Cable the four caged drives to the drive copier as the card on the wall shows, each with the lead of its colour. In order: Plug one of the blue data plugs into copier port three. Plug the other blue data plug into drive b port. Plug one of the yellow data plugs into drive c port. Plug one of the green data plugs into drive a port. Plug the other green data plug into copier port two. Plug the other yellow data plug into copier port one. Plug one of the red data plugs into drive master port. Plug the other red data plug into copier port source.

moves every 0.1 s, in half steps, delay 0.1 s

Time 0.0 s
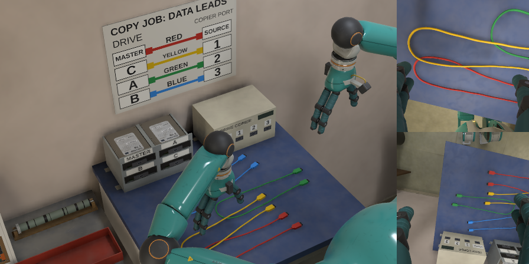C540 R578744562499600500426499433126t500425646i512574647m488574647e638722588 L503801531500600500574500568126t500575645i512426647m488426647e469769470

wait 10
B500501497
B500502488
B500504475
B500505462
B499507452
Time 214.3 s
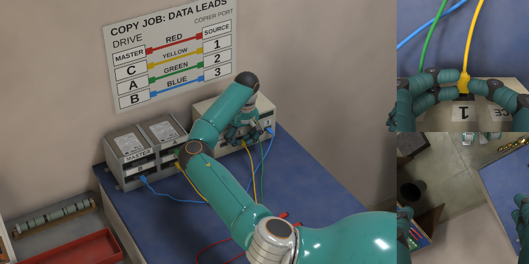C540 R629744551499600501400499496126t500425646i512574647m488574647e691723533 L523814618497600506409500458008t500514629i512489631m488489630e488770551

L495500504502504501500
L495500504502506501500
L495500504
hold
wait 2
L498502503
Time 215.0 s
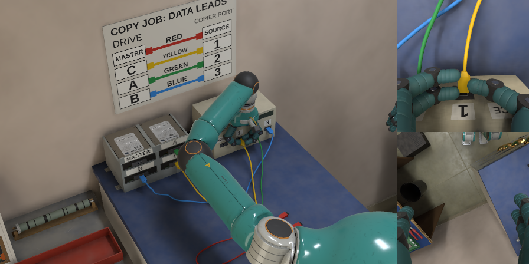C540 R629744551499600501400499496126t500425646i512574647m488574647e691723533 L523814618497600507408500461008t500514630i512489631m488489630e487770551

hold
hold
L497500505
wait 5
L497498505
hold
hold
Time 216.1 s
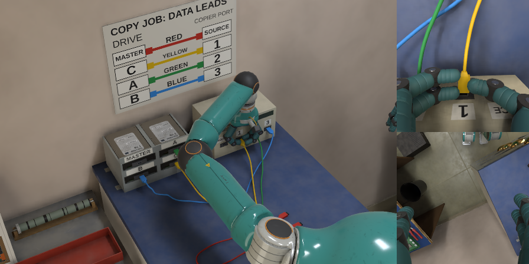C540 R629744551499600501400499496126t500425646i512574647m488574647e691723533 L523814618497600507408500461008t500514630i512489631m488489630e488770551

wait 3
L497500505500500504500
L497500505498500508500
L497500505497500510500
L496500507498500508500
L497500505500502504500
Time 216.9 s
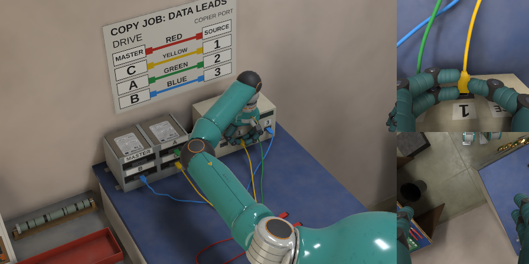C540 R629744551499600501400499496126t500425646i512574647m488574647e691723533 L522814619493600505408495461008t500514630i512489631m488489630e490769553

hold
L495500504
hold
Lt500486491m500510495
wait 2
L496500507503504499500
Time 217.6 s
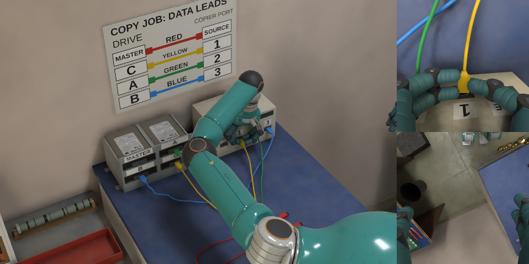C540 R629744551499600501400499496126t500425646i512574647m488574647e691723533 L522814619491599505408493462008t500514630i512489631m488489630e490769553

L493500508506506501500
L493502508508506502500
L493502508508506502500
hold
L494502510502502501500
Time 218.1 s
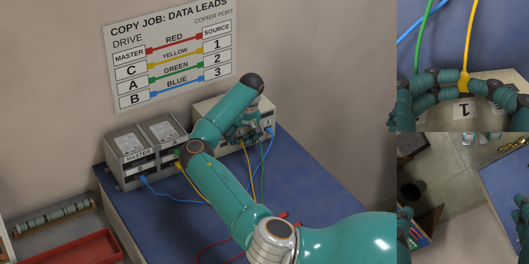C540 R629744551499600501400499496126t500425646i512574647m488574647e691723533 L522814619490599510406494467008t500514630i512489631m488489630e488769552

hold
hold
hold
hold
L493502508502502501500
L493502508500506500500
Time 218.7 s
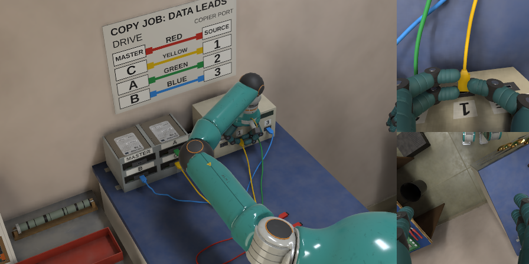C540 R629744551499600501400499496126t500425646i512574647m488574647e691723533 L522814619490599510406493467008t500514630i512489631m488489630e488769552

L493502508500508500500
L492502509500506500500
hold
hold
hold
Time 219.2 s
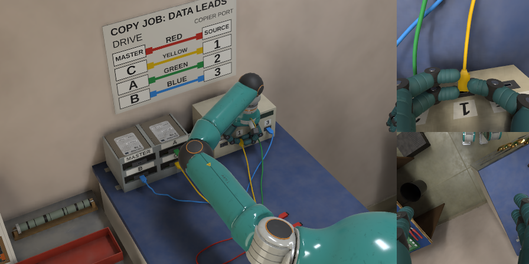C540 R629744551499600501400499496126t500425646i512574647m488574647e691723533 L522814619490599510404493472008t500514630i512489631m488489630e488769551

L493502508t500493495i500507496m500505497
L494502506503500499500t500500501i500501500m500501500
L497506501506500494500t500502500i500499500m500499500
L500510496506500490500t500503500i500497500m500497500e475502483
L503512490505500487500t500505500i500495500m500495500e473504482
L504512489504498489500e477508484
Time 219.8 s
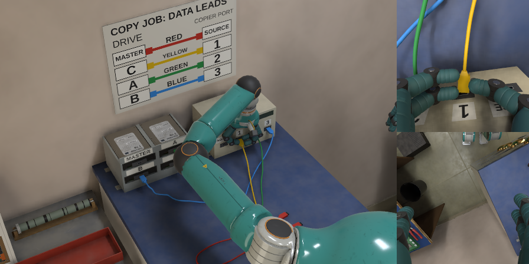C540 R629744551499600501400499496126t500425646i512574647m488574647e691723533 L522815619495599514404499472012t500516630i512487631m488487630e485770550

L502504492504498493500t500503500m500497500e484504488
L502500497t500501500i500498500e492500493
Lt500499500
hold
Li500500499
Lt500495500i500505499m500504500
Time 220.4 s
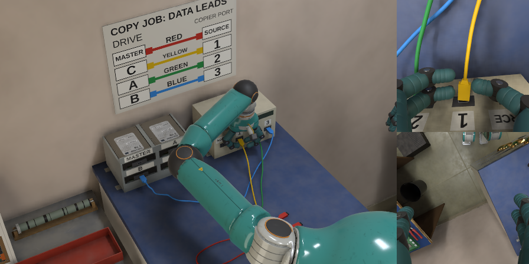C540 R629744551499600501400499496126t500425646i512574647m488574647e691723533 L523816617499599516404504471018t500518630i512483631m488484630e482770547

L500500500494500499500t500495500m500505500
L497498501490500497500t500495500i500505500
Lt500501500i500505500m500505500
Li500505500m500500499
Li500505500m500500499
